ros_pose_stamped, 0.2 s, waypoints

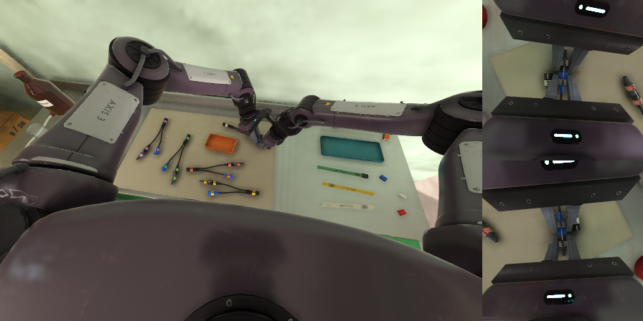R 533 -27 18, 20 36 -91, 90 -43 3, 15. L 547 3 20, -19 -34 -92, -91 41 3, 16. Base. Camera 120 9 627, 45 7 -89, 15 -99 0
right_pose: {position: {x: 0.5326, y: -0.0268, z: 0.0177}, orientation: {x: -0.824, y: -0.527, z: -0.184, w: 0.098}}
right_gripper: {position: 0.0154}
left_pose: {position: {x: 0.5468, y: 0.0033, z: 0.0196}, orientation: {x: 0.537, y: -0.820, z: 0.094, w: 0.176}}
left_gripper: {position: 0.0163}
base: {forward: 0.0000, left: 0.0000, turn_left: 0.000}

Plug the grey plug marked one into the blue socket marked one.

right_pose: {position: {x: 0.5375, y: -0.0137, z: 0.0217}, orientation: {x: -0.820, y: -0.526, z: -0.201, w: 0.108}}
right_gripper: {position: 0.0000}
left_pose: {position: {x: 0.5387, y: -0.0125, z: 0.0215}, orientation: {x: 0.527, y: -0.820, z: 0.104, w: 0.194}}
left_gripper: {position: 0.0002}
base: {forward: 0.0000, left: -0.0001, turn_left: 0.000}
